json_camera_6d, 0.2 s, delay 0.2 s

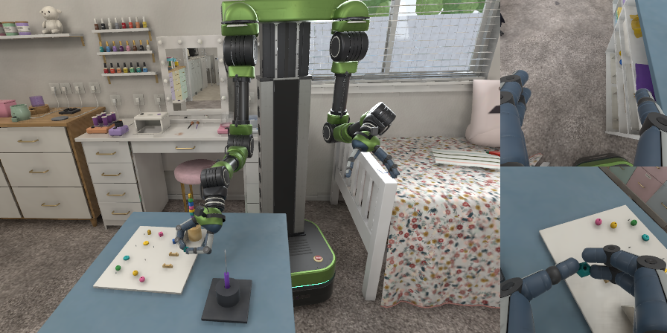R -191 241 834, -61 75 -24, -77 -50 40, 7, tips 0 -14 129, 12 7 130, -12 13 131. L 393 21 946, -1 90 -44, -100 1 5, 126, tips 0 75 145, 12 -74 147, -12 -74 147. Camera 1333, -3 -91 -40
{"right": {"position": [-0.191, 0.241, 0.834], "rotation": [-0.177, -0.430, -0.885, -0.771, -0.498, 0.397], "gripper": 0.007, "thumb": [0.000, -0.014, 0.129], "index": [0.012, 0.007, 0.130], "middle": [-0.012, 0.013, 0.131]}, "left": {"position": [0.393, 0.021, 0.946], "rotation": [-0.051, -0.442, -0.896, -0.999, 0.012, 0.051], "gripper": 0.126, "thumb": [0.000, 0.075, 0.145], "index": [0.012, -0.074, 0.147], "middle": [-0.012, -0.074, 0.147]}}

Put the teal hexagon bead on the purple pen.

{"right": {"position": [-0.138, 0.187, 0.745], "rotation": [-0.087, -0.407, -0.909, -0.820, -0.488, 0.297], "gripper": 0.004, "thumb": [0.000, -0.012, 0.128], "index": [0.012, 0.007, 0.129], "middle": [-0.012, 0.011, 0.130]}, "left": {"position": [0.393, 0.021, 0.946], "rotation": [-0.051, -0.441, -0.896, -0.999, 0.013, 0.051], "gripper": 0.126, "thumb": [0.000, 0.075, 0.145], "index": [0.012, -0.074, 0.147], "middle": [-0.012, -0.074, 0.147]}}
